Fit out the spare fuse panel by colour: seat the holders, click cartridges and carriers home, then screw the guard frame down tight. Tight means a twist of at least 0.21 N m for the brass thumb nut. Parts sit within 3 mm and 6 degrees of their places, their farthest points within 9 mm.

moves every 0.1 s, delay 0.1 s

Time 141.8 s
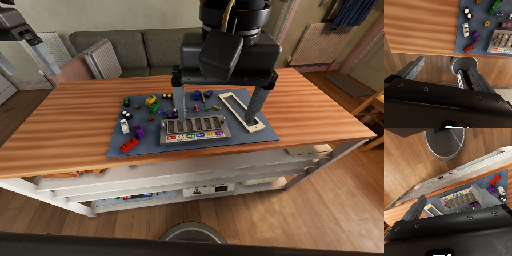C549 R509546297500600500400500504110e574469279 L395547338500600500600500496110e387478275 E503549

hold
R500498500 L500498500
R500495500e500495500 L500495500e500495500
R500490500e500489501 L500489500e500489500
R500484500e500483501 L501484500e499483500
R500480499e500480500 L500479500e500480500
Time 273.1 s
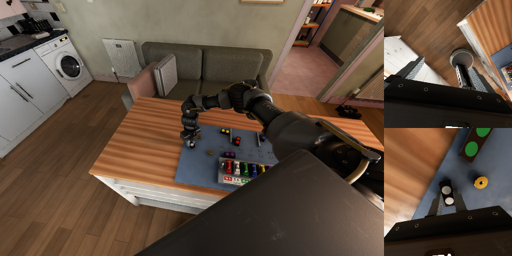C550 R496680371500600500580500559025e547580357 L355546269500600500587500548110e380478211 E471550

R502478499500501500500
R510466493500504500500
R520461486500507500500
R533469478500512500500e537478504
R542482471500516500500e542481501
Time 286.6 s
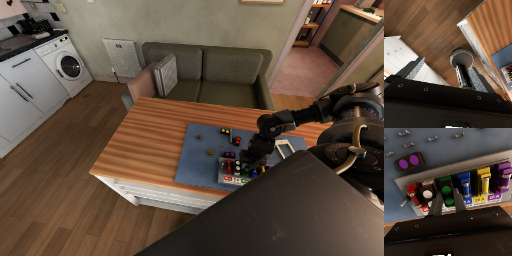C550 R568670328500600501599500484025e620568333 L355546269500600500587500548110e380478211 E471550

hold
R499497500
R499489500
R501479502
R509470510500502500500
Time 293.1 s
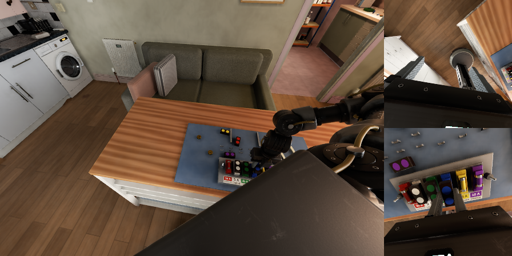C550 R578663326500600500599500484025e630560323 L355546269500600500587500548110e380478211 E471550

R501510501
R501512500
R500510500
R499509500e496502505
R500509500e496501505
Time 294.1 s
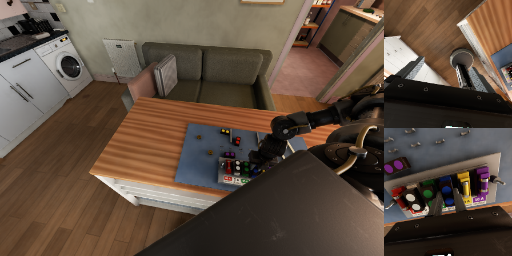C550 R578670327500600501599500484025e628563326 L355546269500600500587500548110e380478212 E471550

hold
hold
hold
hold
R501505500
R501502500499500500510
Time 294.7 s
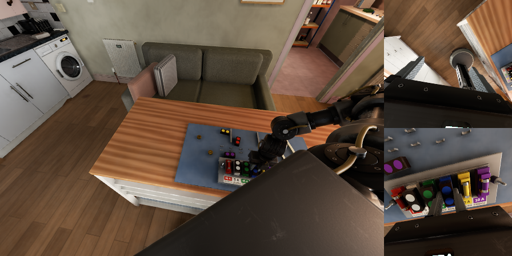C550 R578670327500600501599500484025e628563326 L355546269500600500587500548110e380478211 E471550

R501501500499500500507
hold
hold
R500498499
R499490500
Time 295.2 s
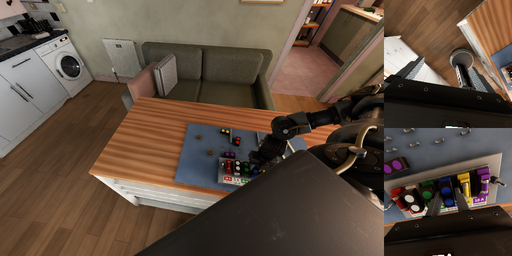C550 R578670326500600500599500484032e628563325 L355546269500600500587500548110e380478211 E471550

R498481502
R496475510500498500500
R494474518500495500508
R491483525500489500500
R489494529500484500500
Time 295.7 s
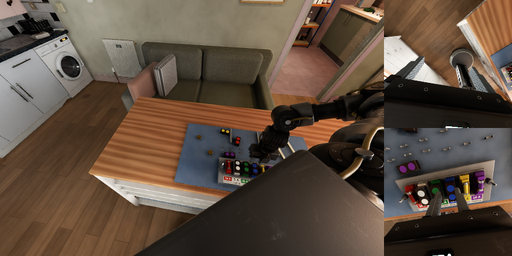C550 R576660331500600500599500489033e629560325 L355546269500600500587500548110e380478211 E471550

R488502531500481500500
R489504531500480500500
R489504531500480500500
R488503530500481500500
R488504530501481500500
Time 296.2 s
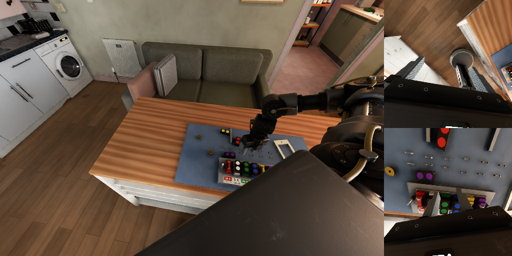C550 R570661347500600499597501523040e622562332 L355546269500600500587500548110e380478211 E471550

R489504531501481500500e482501517
R489504530500481500500
R488503531501481500500
R488504530501481500500
R489504530500481500500
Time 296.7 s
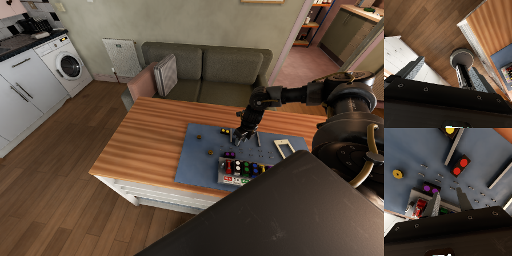C550 R564663364500600500582500557040e611563341 L355545269500600500587500548110e380478211 E471550

R489504531500481500500
R489504531500480500500
R489504530501481500500
R489504530501481500500
R488503530501481500500
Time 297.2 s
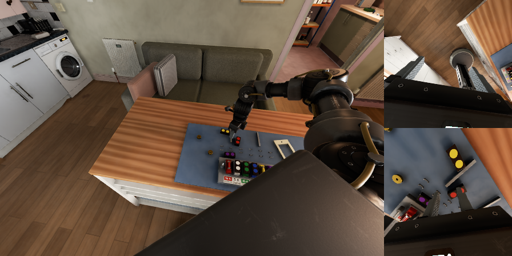C550 R558665380500600500558500581040e600565348 L355545269500600500587500548110e380478211 E471550

R488504530500481500500
R489506529500481500500
R491508526501483500500
R494509518501489500500
R496508510
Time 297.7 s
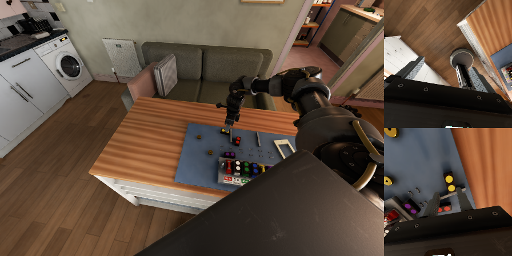C550 R553668393500600500533500594040e589566353 L355546269500600500587500548110e381478211 E471550

R499505503
hold
hold
hold
hold
R500508500
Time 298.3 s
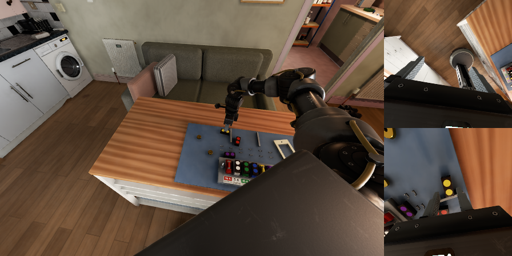C550 R552669394500600500532500595040e586568355 L355545269500600500587500548110e380478211 E471550

R501517500
R501522499
R500521499
R500516500
R500511500
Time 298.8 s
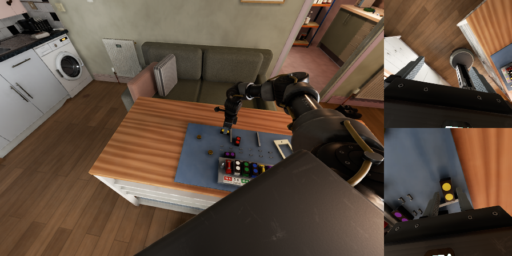C550 R552677394500600500532500595040e584572354 L355545269500600500587500548110e380478211 E471550

hold
hold
hold
R500500500500501499460
hold
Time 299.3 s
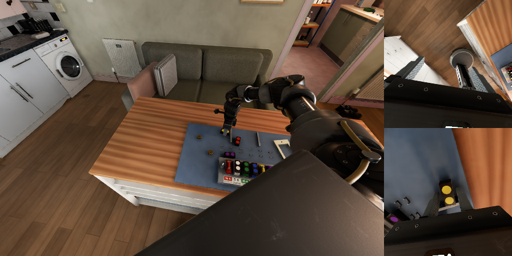C550 R552680394500600500532500595040e582574354 L355545269500600500587500548110e380478211 E471550

R500500500500500500500
hold
hold
hold
hold
hold
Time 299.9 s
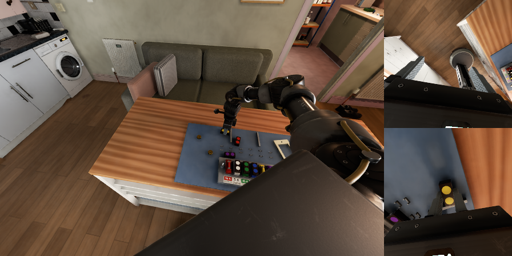C550 R552680394500600500532500595025e582574354 L355545269500600500587500548110e380478211 E471550

R500490499
R501479498
R504471492500503500500
R508470484500506500500
R512477476499511500500e529484490
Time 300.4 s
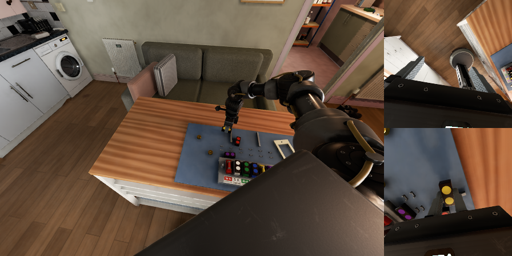C550 R554672392500600500535500594025e587570354 L355546269500600500587500548110e381478211 E471550

R515486471499516500500e529489488
R517493468499519500500
R516495468500519500500
R516496468500519500500
R516496468500519500500
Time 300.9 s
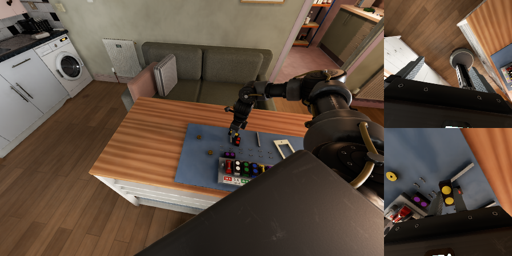C550 R561666377500600500560500580025e602565347 L355546269500600500587500548110e380478211 E471550

R516496468500519500500
R516496468499519500500
R516497468499520500500
R516496468500520500500
R516496467500519500500
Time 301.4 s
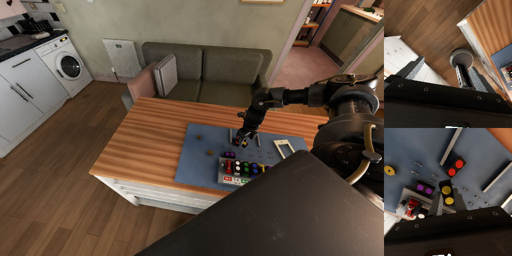C550 R570664361500600500584500554025e615564338 L355546269500600500587500548110e380478211 E471550

R516496468500519500500
R516496468499519500500
R516496468499519501500
R516496469500519501500
R517496468500519500500
